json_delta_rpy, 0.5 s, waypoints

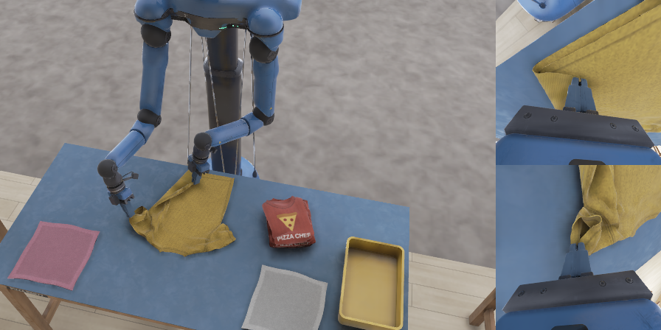R 593 -223 48, 24 34 -91, 30 87 40, 2. L 351 -16 22, 19 -15 -97, 62 78 0, 3. Base. Camera 1587 454 1691, -63 -12 -77, -21 98 1

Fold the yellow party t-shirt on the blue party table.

{"right": {"position": {"x": 1.6, "y": 17.1, "z": 30.9}, "rotation": {"roll": -2.0, "pitch": -0.4, "yaw": -1.5}, "grip": 0.00}, "left": {"position": {"x": -7.4, "y": -15.3, "z": 22.2}, "rotation": {"roll": -2.5, "pitch": -0.1, "yaw": 6.1}, "grip": 0.01}, "base": {"forward": 0.1, "left": 0.0, "turn_left": 0.0}}
